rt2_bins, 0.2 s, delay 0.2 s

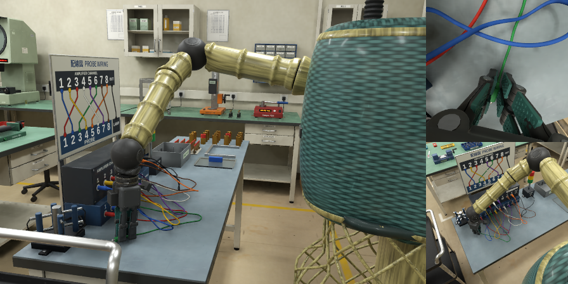R 666 143 19, 3 4 -100, -73 69 1, 11. Base. Camera 256 945 492, 19 -95 -22, -98 -21 3

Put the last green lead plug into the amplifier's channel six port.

0 114 121 154 128 128 119 255 128 128 128
